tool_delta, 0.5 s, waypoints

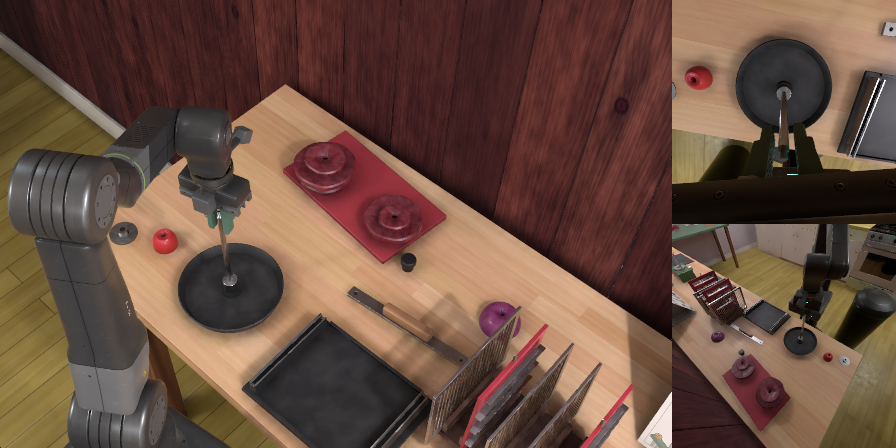R -195 1204 935, 0 100 0, 90 0 -44, 19. Base. Camera 1420, 0 79 61, 100 0 0

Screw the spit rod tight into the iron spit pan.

R500500500500500504481
